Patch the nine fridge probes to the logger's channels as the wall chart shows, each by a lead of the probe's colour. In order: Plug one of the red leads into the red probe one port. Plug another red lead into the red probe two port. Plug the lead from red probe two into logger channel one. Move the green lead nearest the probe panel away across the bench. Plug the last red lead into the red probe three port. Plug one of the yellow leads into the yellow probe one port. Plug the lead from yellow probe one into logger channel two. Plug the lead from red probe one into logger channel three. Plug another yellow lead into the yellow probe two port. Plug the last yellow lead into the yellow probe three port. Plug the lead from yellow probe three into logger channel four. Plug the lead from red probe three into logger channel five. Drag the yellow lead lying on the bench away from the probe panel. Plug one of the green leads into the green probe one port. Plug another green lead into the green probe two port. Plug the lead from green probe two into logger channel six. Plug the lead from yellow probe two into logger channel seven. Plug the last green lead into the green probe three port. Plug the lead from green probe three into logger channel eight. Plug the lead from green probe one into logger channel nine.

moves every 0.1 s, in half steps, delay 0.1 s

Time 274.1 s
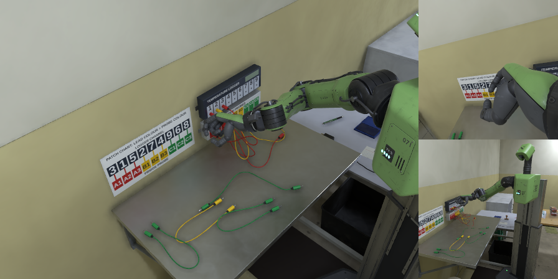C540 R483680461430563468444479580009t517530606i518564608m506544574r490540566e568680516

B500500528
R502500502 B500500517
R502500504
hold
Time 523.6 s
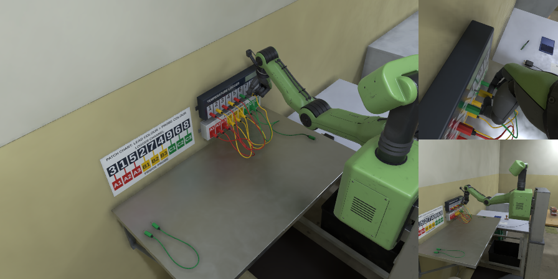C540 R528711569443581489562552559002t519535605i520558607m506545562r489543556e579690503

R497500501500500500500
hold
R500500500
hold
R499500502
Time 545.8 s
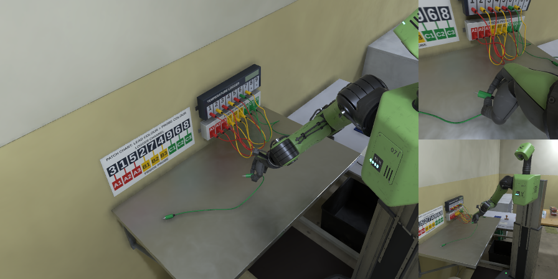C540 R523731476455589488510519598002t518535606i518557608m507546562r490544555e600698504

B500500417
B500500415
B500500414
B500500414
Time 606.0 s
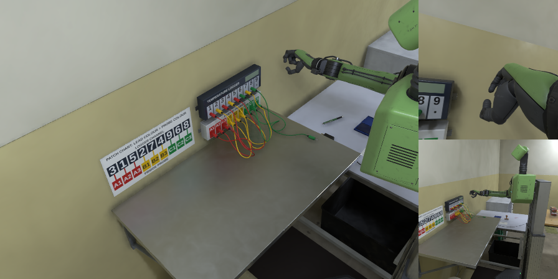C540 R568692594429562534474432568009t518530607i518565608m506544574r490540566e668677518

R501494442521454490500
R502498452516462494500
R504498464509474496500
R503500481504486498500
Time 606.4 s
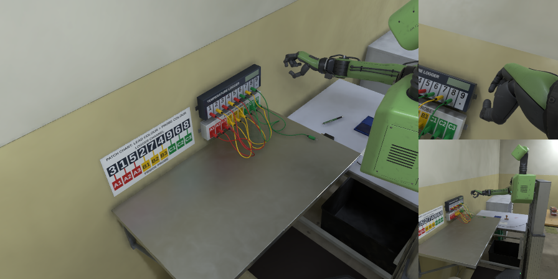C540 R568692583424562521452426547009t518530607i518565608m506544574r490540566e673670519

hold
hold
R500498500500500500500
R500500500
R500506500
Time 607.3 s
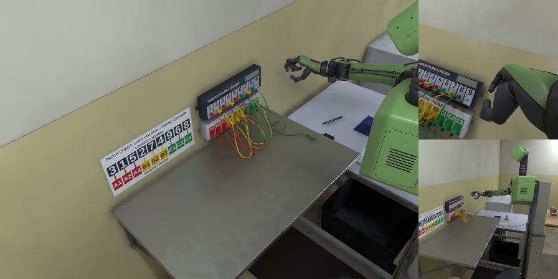C540 R569697582424563518449426544009t518530607i518565608m506544574r490540566e674674519

R498556499e498556496
R498556499e498556496
R498548499e498548499
R499546502e500546500
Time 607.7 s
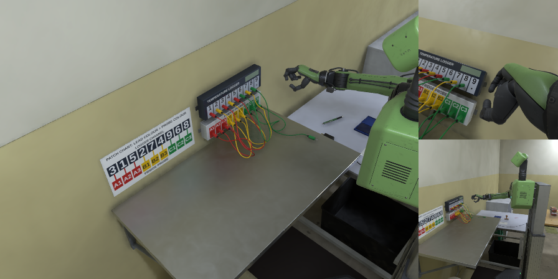C540 R569708581424562519450426544009t518530607i518565608m506544574r490540566e674686519

R499544502e500544500
R499548502e500548500
R498546499e500546500
R498546499e500546500
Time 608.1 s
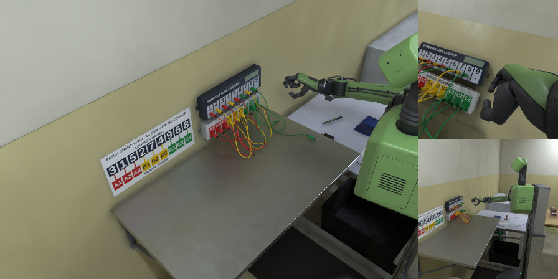C540 R569718582424562519450426544009t518530607i518565608m506544574r490540566e674696519

R498548499e500546500
R499546502e500546500
R499546502e500546500
R499546502e500546500
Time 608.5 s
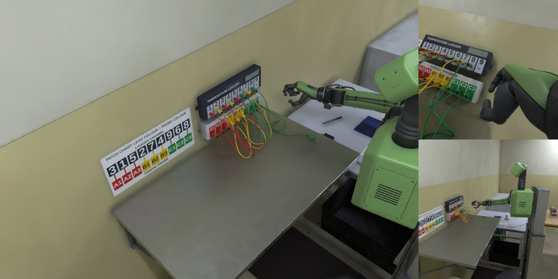C540 R569728582424562519450426544009t518530607i518565608m506544574r490540566e674705519

R498548499e500548500
R498546499e500546500
R498542499e500542500
R499536502e502538504
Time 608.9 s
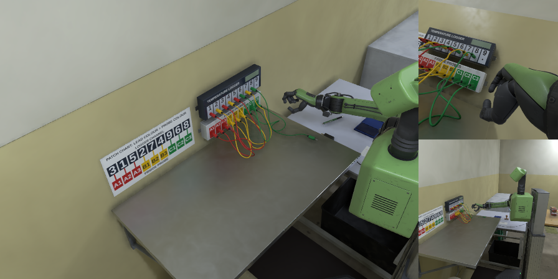C540 R569738581424562518450426544009t518530607i518565608m506544574r490540566e674715519

R499526502e501528503
R500514500
hold
hold
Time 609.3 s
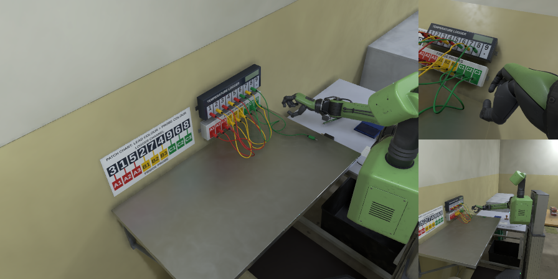C540 R569741582424563518449426544009t518530607i518565608m506544574r490540566e674719519

hold
hold
R505498492504490498500
R509492482508480495500
R518486471513468491500
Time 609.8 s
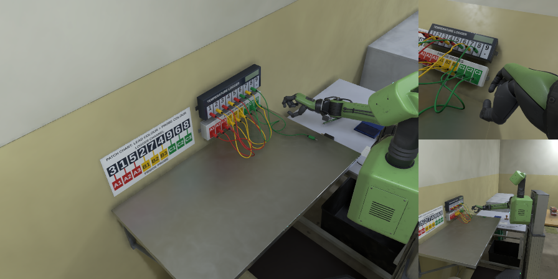C540 R569741581424563516447426541009t518530607i518565608m506544574r490540566e675716520

R525484464515458488500
R532484461518454483500
R535484463518454478500
R536484469520458472500
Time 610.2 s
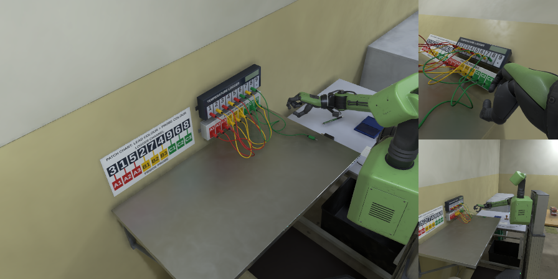C540 R575738573428569502432429514009t518530607i518565608m506544574r490540566e676701524

R532484473522460469500
R526484474520460468500
R518488476519458467500
R512488477518458464500
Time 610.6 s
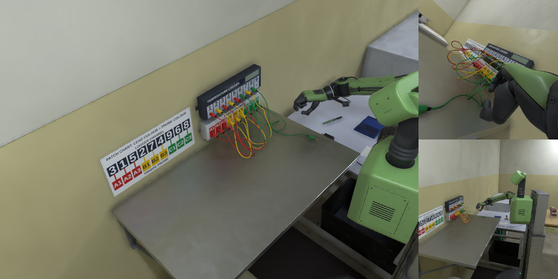C540 R582736567445583495418445482009t518530607i518565608m506544574r490540566e671680529

R506488475515460465500
R501488472514460466500
R498492470514458466500
R493496467511456467500
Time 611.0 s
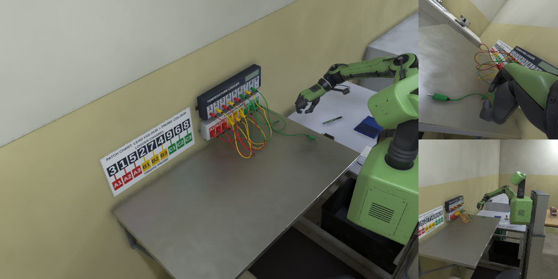C540 R584734562469595492418469452009t518530607i518565608m506544574r490540566e656662532

R489504465507456467500
R489518462503460469500
R489530465502464475500
R498540473502478485500
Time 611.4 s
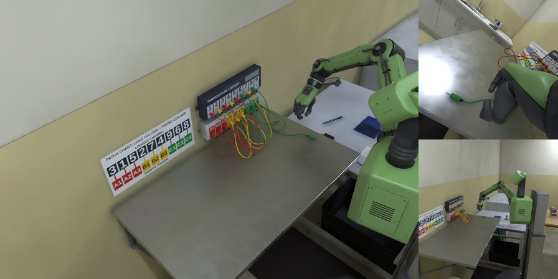C540 R583736554494599492432490428009t518530607i518565608m506544574r490540566e637653533

R505540484502492494500
R507524493
R504512498
hold
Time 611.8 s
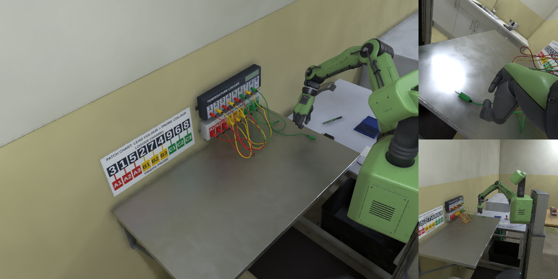C540 R584743551500600492436494423009t518530607i518565608m506544574r490540566e634653534

hold
R506508494495500492500
R515518488489500484500
R521530482486500474500
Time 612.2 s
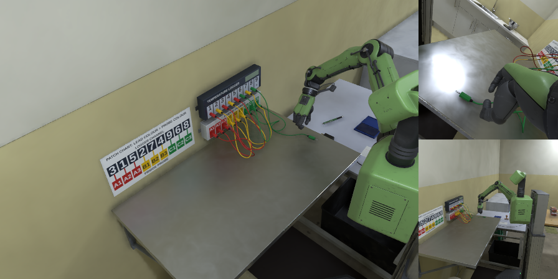C540 R585744551503599490436494423009t518530607i518565608m506544574r490540566e632654534

R524538477485500471500
R520542480490500479500
R516540486498500489500
R510534492
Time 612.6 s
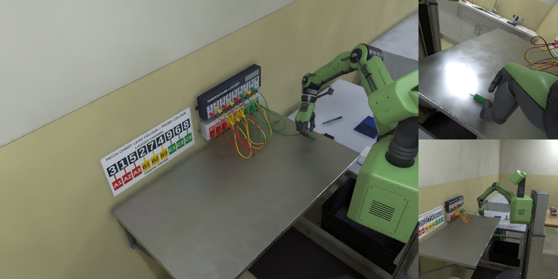C540 R590752546519596482436498424009t518530607i518565608m506544574r490540566e626659535

R502528497504500498500
R498516499
hold
hold
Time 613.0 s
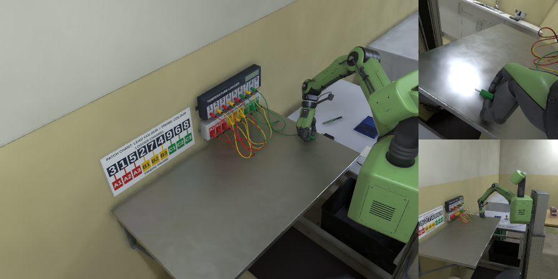C540 R591756546521596484436501424009t518530607i518564608m506544574r490540566e625660536

R500502500500500500500t499504500i500496500
Ri501495500
hold
Rt500503500i501495500
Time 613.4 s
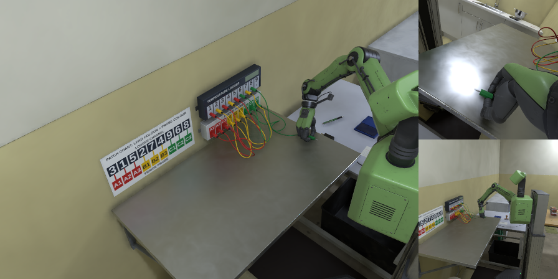C540 R591756546521596484435501424004t518533606i518560608m506544574r490540566e625660536

Rt500498500i500499500
Rt500502498i500497498m500500498r500500498
Rt501506496i501493496m500500497r500500497
Rt501510495i501491495m500500497
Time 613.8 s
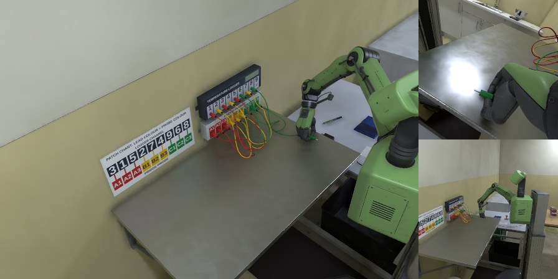C540 R591757546521596484436501424002t518533605i518558607m507544573r490540565e625660536

Rt501507497i501494497m500500497r500500497
Rt500504499i501495499m500500497r500500497
Rt500503499i501496499m500500497
Rt500503499m500500497r500501497
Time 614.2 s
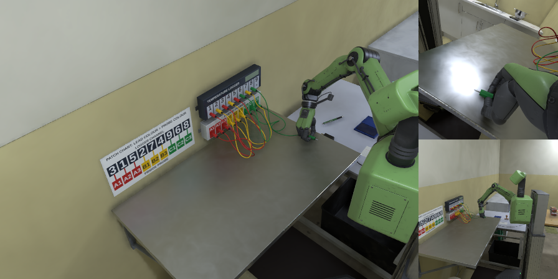C540 R591757546521596484436501424002t518534606i519558607m507544569r490540561e625660536

Rt500504498i500495498m500500497
R500498500m500500497r500501497
R500486500497500501500t501509496i502491496m500500497r500501498
R500470500494500501500t501510495i502490494m500501498r500501498
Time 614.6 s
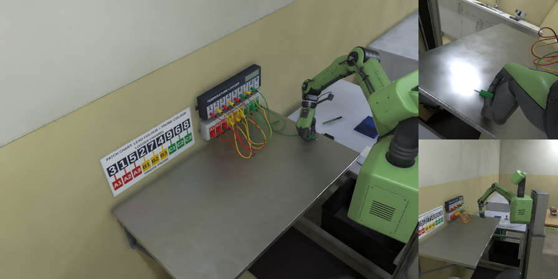C540 R591756546521596483436500424002t518534606i518558608m507544565r490541558e625659536

R500458500492500502500m500501498
R500450500490502501500t501511495i501489494r500501499
R503442502487512501500r500501499
R506440502486522503500
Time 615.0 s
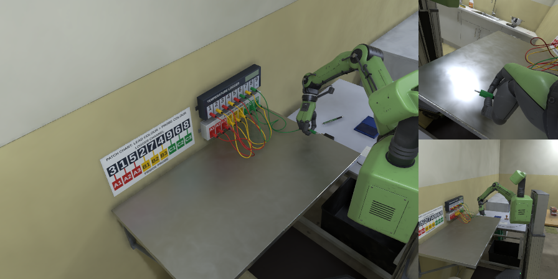C540 R590745546519595475433494426002t517534606i518557607m507545563r490543556e629657535

R511456502486536503500
R511478502486546500500
R508494503483550501500
R502498501482548503500
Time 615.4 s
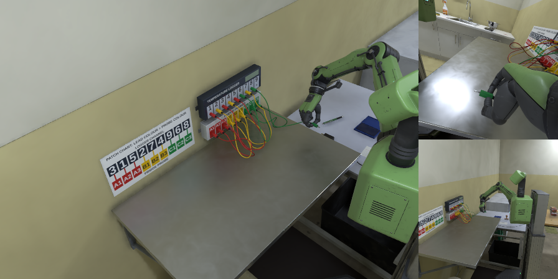C540 R592739546508592461414486450002t517534606i518557607m507545563r490543556e644658534

R498500499482544503500
R496500500482540503500
R494500498485530502500
R494498498489522502500
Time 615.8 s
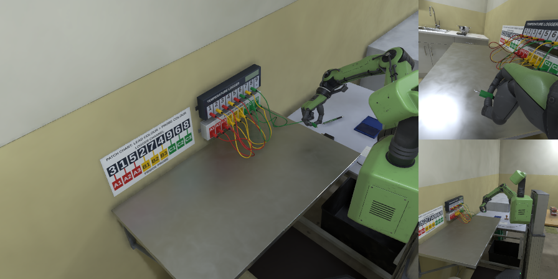C540 R591739545493586450404480479001t517534606i518557607m507545563r490543556e656664533

hold
R498500499497504501500
hold
hold
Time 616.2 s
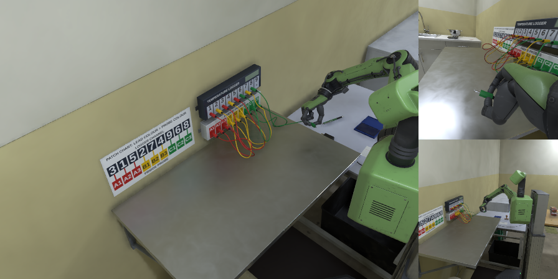C540 R590739545490584447403479484001t517534606i518557607m507545563r490543556e658666533

R500498500
R500492500e500492500
R500480500e500480500
R500466500e500466500
R501454498e500458500
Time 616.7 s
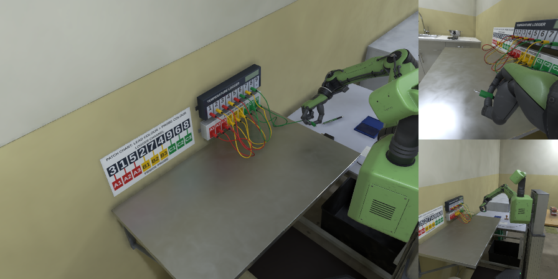C540 R590736545490584447404479484001t517534606i518557607m507545563r490543556e658662533

R501444498e500452500
R501446498e500452500
R501450498e500452500
R501452498e500454500
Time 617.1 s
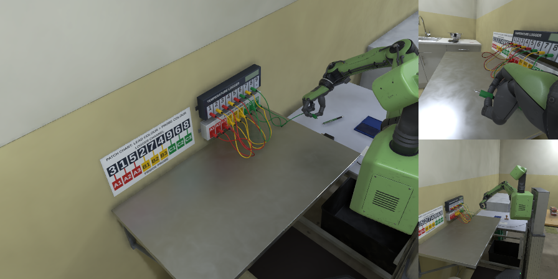C540 R590725545490584447404479484001t517534606i518557607m507545563r490543556e658652533

R501452498e500454500
R501452498e500454500
R501454498e500454500
R501454498e500454500
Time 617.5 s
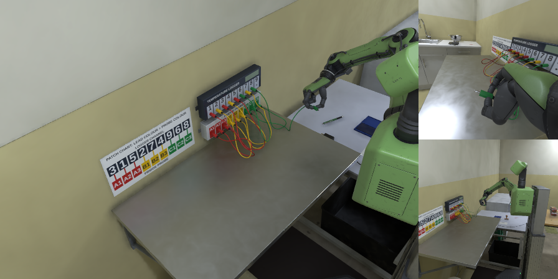C540 R590715545490584447404479484001t517534606i518557607m507545563r490543556e658642533

R501454498e500454500
R499458497e500456500
R499470497e500464500
R501486498e500482500
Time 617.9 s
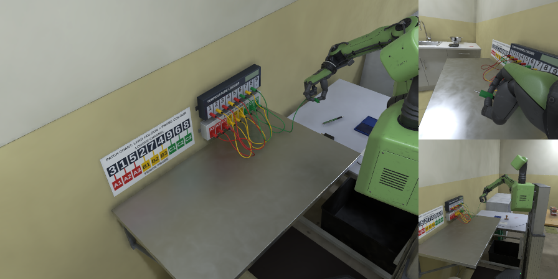C540 R590706545490584447404479484001t517534606i518557607m507545563r490543556e658633533

hold
hold
hold
hold
